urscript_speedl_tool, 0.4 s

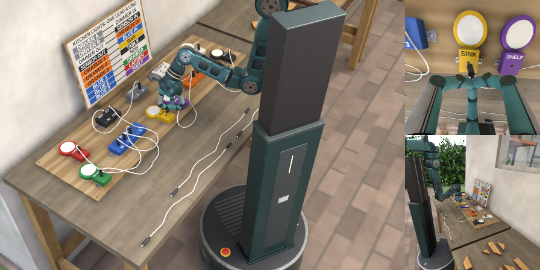R -114 1268 1401, 1 100 0, 86 0 51, 0, tips 0 -5 136, 7 4 138, -7 4 138. Base. Camera 1346, 1 71 70, 100 -1 0

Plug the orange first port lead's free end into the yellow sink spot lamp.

speedl(in_tool([-0.006, -0.002, 0.026, 0.00, 0.00, 0.00]), a=5)
rq_move(249)
set_thumb([0.000, 0.000, 0.000])
set_index([0.000, 0.000, 0.000])
set_middle([0.000, 0.000, 0.000])
set_base([0.000, 0.000, 0.000])
